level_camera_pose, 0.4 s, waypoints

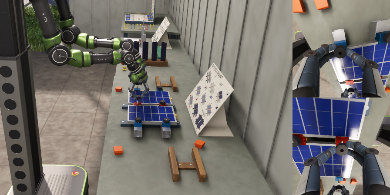R -10 719 1618, -1 100 1, -98 0 -20, 21, tips 0 -19 144, 12 19 146, -12 19 146. L -20 720 1831, 0 100 0, 97 0 -26, 23, tips 0 20 145, 12 -19 146, -12 -20 146. Base. Camera 845, 2 41 91, 100 -5 0
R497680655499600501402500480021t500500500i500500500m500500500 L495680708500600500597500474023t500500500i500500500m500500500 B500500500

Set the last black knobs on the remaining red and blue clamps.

R497681654499600501402500481006t500514495i500489496m500489497 L495681708500600500597500474007t500491497i500508498m500509497
